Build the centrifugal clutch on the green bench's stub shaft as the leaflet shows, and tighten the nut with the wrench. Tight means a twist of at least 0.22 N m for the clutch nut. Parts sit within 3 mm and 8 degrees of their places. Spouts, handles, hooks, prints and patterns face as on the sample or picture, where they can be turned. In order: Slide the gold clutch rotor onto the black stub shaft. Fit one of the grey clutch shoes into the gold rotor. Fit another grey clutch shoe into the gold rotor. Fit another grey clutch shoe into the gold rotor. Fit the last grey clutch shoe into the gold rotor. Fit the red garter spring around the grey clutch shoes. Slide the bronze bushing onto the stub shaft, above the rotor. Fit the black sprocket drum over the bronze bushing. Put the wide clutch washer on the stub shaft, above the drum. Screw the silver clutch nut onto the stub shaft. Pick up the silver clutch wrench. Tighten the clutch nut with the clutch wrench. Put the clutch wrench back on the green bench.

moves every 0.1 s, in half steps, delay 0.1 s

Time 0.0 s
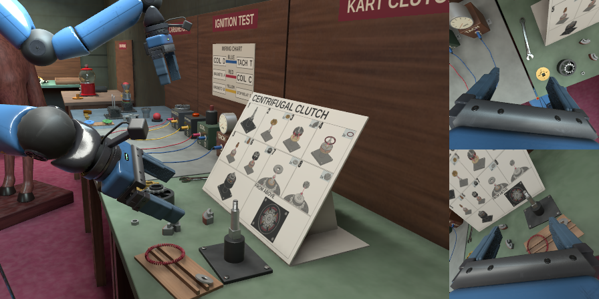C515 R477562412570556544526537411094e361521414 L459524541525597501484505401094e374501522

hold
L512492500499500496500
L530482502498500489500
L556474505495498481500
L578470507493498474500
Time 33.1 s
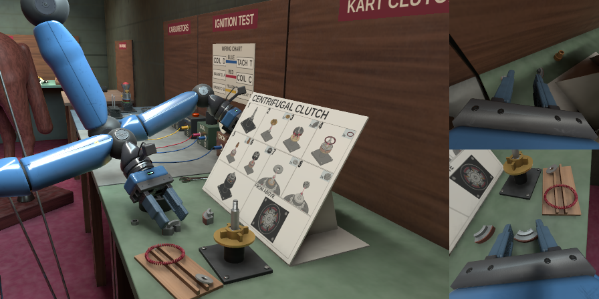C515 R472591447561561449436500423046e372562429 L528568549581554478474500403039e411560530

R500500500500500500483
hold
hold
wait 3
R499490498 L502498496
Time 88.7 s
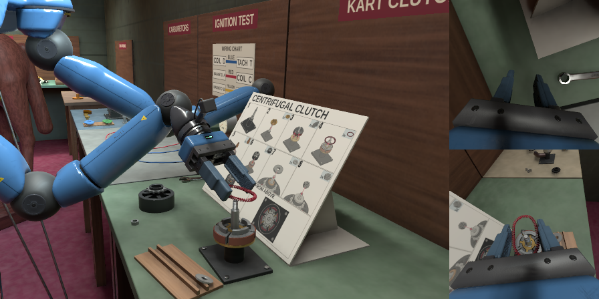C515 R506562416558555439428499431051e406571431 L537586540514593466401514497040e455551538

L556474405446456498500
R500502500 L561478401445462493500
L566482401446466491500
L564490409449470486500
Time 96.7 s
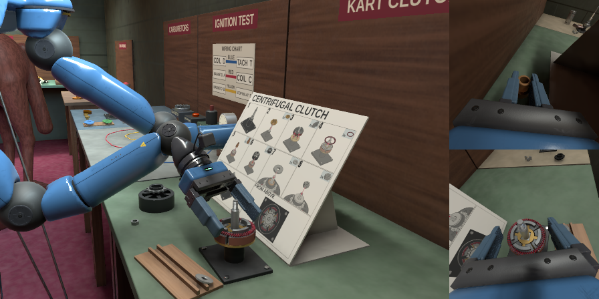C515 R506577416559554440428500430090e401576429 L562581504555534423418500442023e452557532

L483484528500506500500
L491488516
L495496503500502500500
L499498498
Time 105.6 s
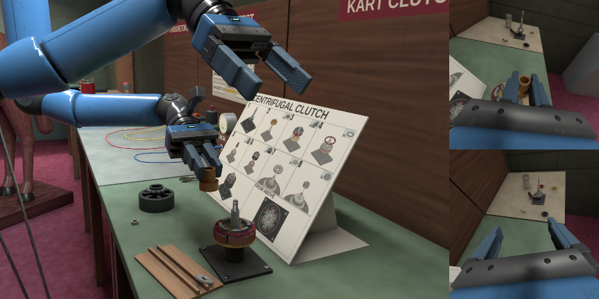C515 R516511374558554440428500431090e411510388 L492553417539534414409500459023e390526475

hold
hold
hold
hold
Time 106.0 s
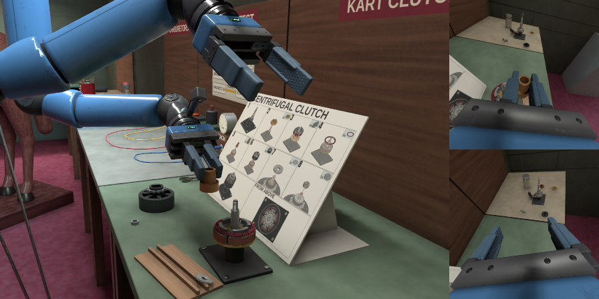C515 R516511374558554440428500431090e411510388 L492553418539534414409500459023e390526475

L499496498
hold
hold
hold
L528502498
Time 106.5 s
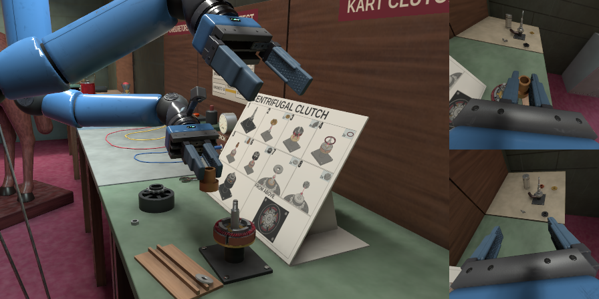C515 R516511374558554440428500431090e411510388 L492553417539534414409500459023e390526475

L554504495
L555508496
L542512498
L523520499502500499500
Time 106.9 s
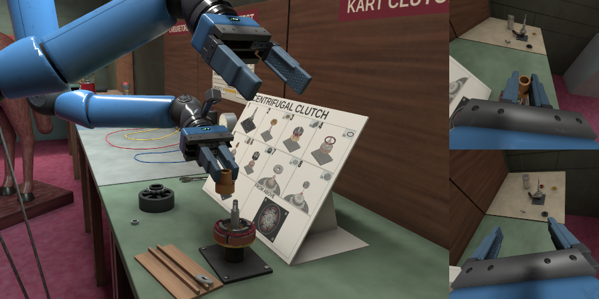C515 R516511374558554440428500431090e411510388 L502555417539534414409500459023e401526474

L509528499
L500532500
L498528501
L500522500
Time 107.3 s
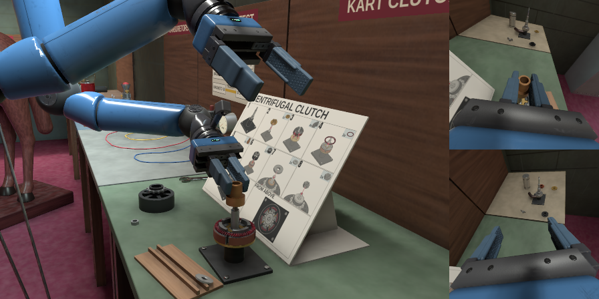C515 R516511374558554440428500431090e411510388 L504561416539534414409501459023e403526474

L500514500
hold
L498502501
hold
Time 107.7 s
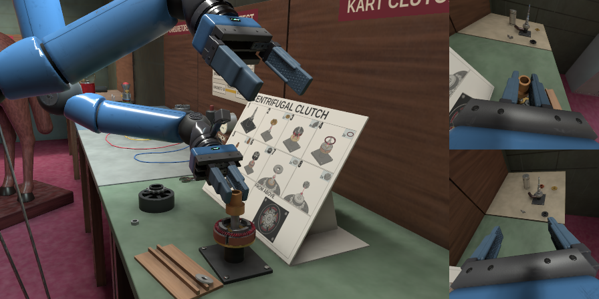C515 R516511374558554440428500431090e411510388 L504564416539534414409501459023e404526474

hold
L500510500
L500522500
L500526500
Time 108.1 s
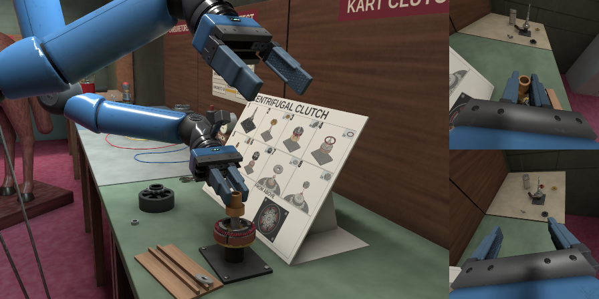C515 R516511374558554440428500431090e411510388 L504566416539534414409501459023e405526474

L498526501
L498520501
L498514501
L498506501
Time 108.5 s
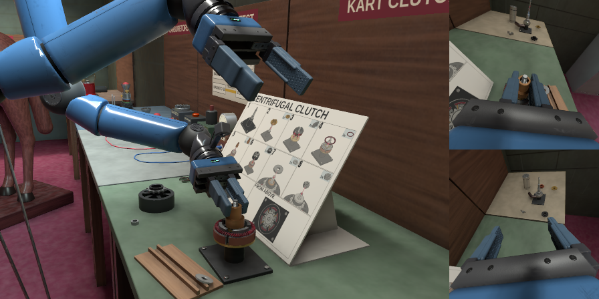C515 R516511374558554440428500431090e411510388 L504571416539534414409501459023e406525474

hold
hold
R498500501500500500472 L500500500498500501516
hold
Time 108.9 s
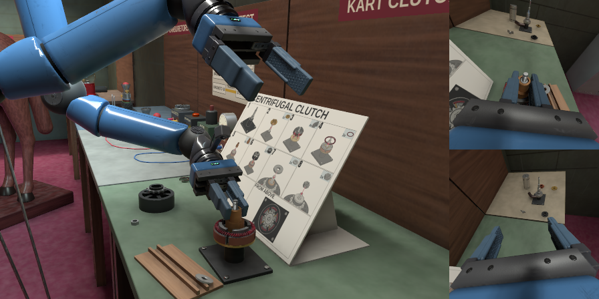C515 R516511374558554440428500431090e411510388 L504572416539534414409500459023e406525474

hold
hold
hold
hold
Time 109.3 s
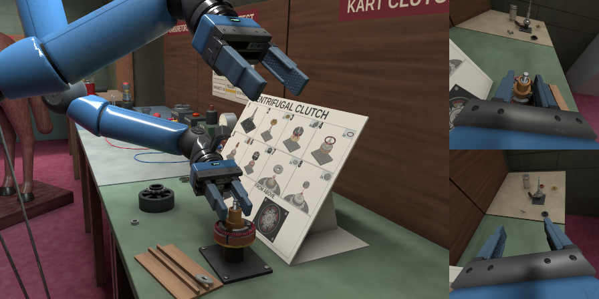C515 R516511374558554440428500431062e411510388 L504572416539534414409500459039e407525474

hold
R500498500
L497496499
R497500507508502497500 L497484499
R494500516517504496500 L498470501
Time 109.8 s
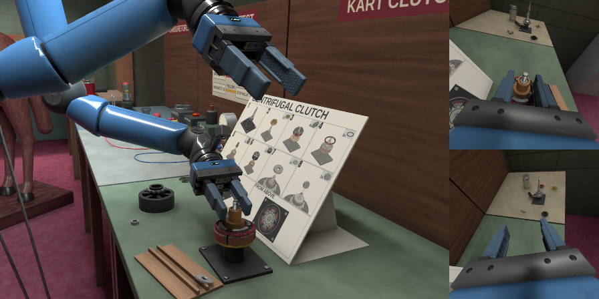C515 R516511375558555440427502431062e411510388 L504570416539534414409500459039e406525474

R490504528524506493500 L498456508501500502500
R489508537532510490500 L496450519503498501500
R486512543538512489500 L490458546504494502500
R484514547543514488500 L483474572505490504500
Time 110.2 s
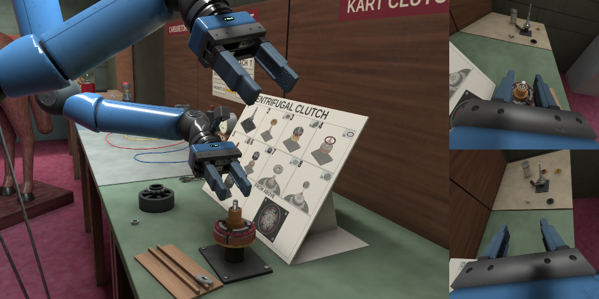C515 R513513382559564451424523439062e410510388 L503561422540536416410500457039e401526475

R483520553548520489500 L479488591507486503500
R480522557551524490500 L478496599507484503500
R477524562555528492500 L477502602508484504500
R475528563557530495500 L477506605508486504500
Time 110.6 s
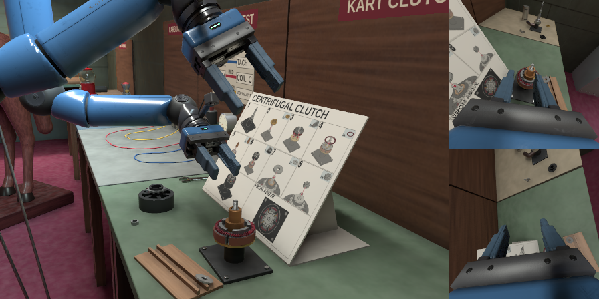C515 R509518395557576467418548468062e409510390 L498559443548542423415500447039e392526475

R474530566558534497500 L477508605508486504500
R471532568559538501500 L478508604508484504500
R469530569557540505500 L478508604507484507500
R468530567554542509500 L477508605507484507500
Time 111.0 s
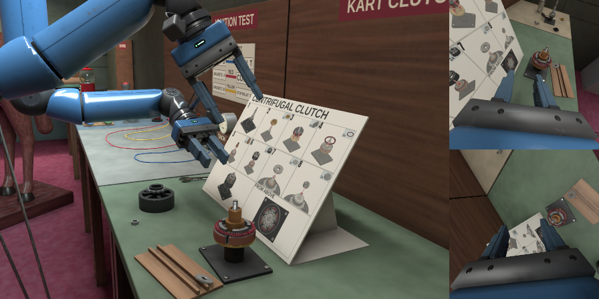C515 R503525410550585488416552514062e407511390 L493561466555548431422500438039e389526473

R467530566551542511500 L477512605507486507500
R466530564548542514500 L477514605506486506500
R467528561544542516500 L477516605508484504500
R468528560541542518500 L478516599507484507500
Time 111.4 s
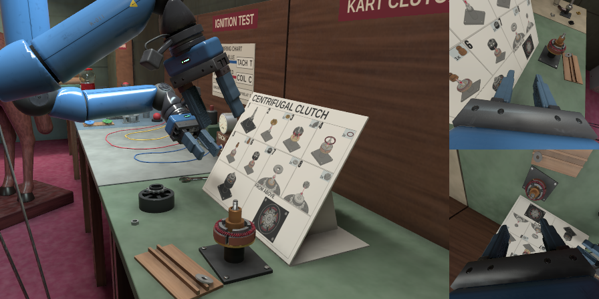C515 R495531424541591506423531556062e405512392 L488564489560553441430500429039e391526474

R469528557540540519500 L481516583506488506500
R468526556536540521500 L487516562505492504500
R466526554535538523500 L494510533
R468526556533538521500 L500504510501498502500
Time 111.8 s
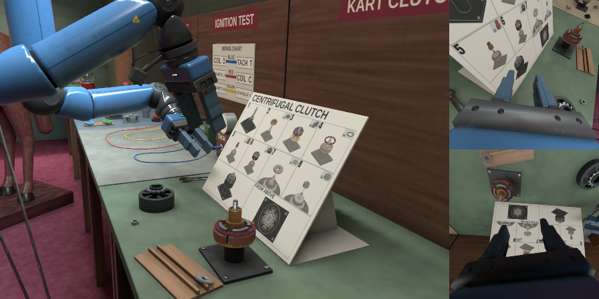C515 R488537437530593521442500582062e404513392 L485567503562557446435500424039e394526476

R465528555531540525500
R462528555529542529500
R463528556530544530500
R463530559530544530500
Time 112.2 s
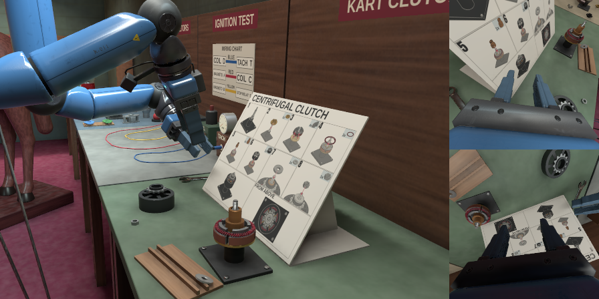C515 R480544449520592534474471592062e401514393 L485567503562557447435500424039e394526476

R461532560528546534500
R460534558526548538500
R460536558525548541500
R458536560525548541500
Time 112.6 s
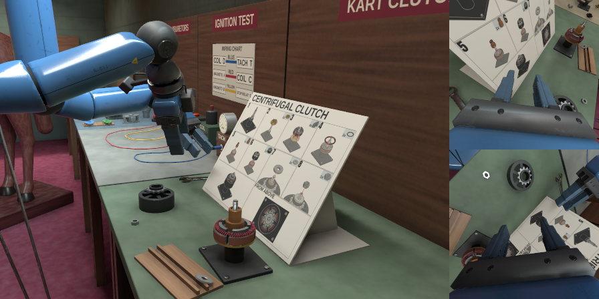C515 R472552462509588547518452586062e399515395 L485567503562557447435500424039e394526476

R459538557522548543500
R460540556521548546500
R464540551519548545500
R466542547516544545500
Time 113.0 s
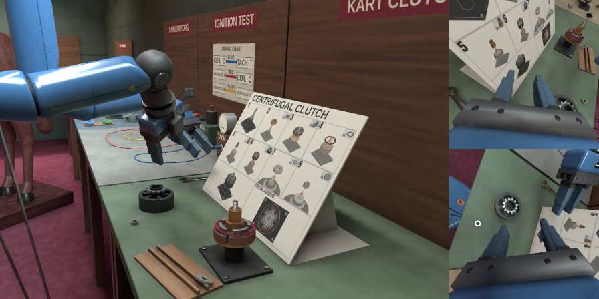C515 R463561475500581559562454563062e397515396 L485567503562557447435500424039e394526476

R472540541513540544500
R476540536512538543500
R479540529510536539500
R481540522509532538500
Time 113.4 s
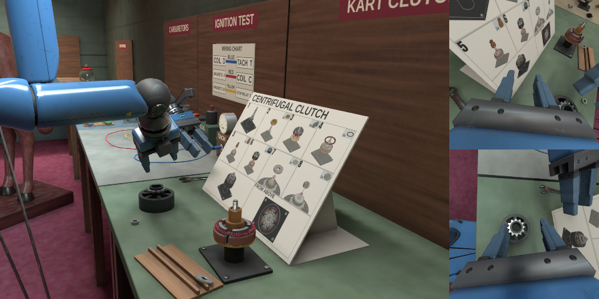C515 R457570483493574567589475537062e397515398 L485567503562557447435500424039e394526476

R488536518509528535500
R492534513507526532500
R494528509507520524500
R494520506507514517500
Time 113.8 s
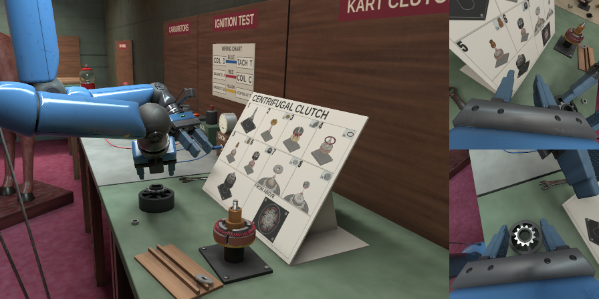C515 R455577486489568573598496518062e399513399 L485567503562557447435500424039e394526476

R498510504504508509500
hold
hold
hold
R501510497
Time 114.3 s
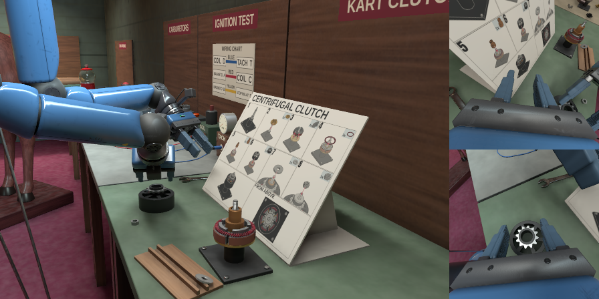C515 R455579487489566574599500514062e400513400 L485567503562557447435500424039e394526476

R501522497
R502526499
R500524500502500499500
R500520500
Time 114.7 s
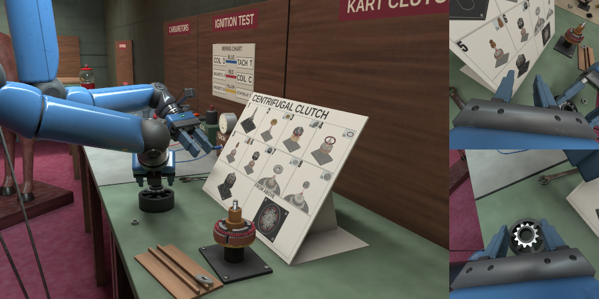C515 R455583486489566574599500515062e402511401 L485567503562557447435500424039e394526476

R500514500
hold
R500502500
hold
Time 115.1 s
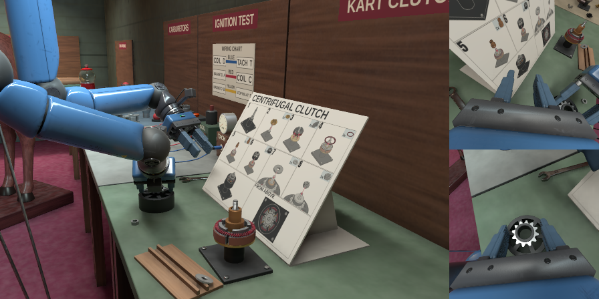C515 R455586486489565575599499515062e404510402 L485567503562557447435500424039e394526476

hold
R500500500500500500480
hold
hold
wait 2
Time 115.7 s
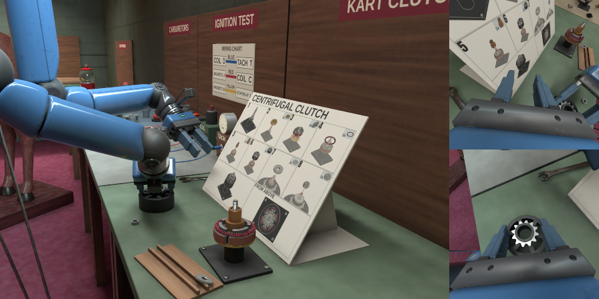C515 R455586486489565575599500515055e404509402 L485567503562557447435500424039e394526476

hold
R500496500
R500484500500500500494
R502466499500502500500
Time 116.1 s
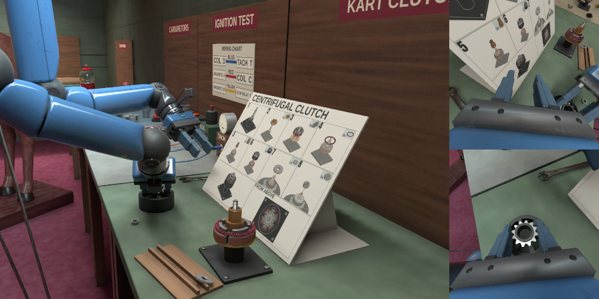C515 R455586486489566575599500515047e403510402 L485567503562557447435500424039e394526476

R508446490500508500500
R516430477500516500500
R531428460503526501500
R545434445503530501500
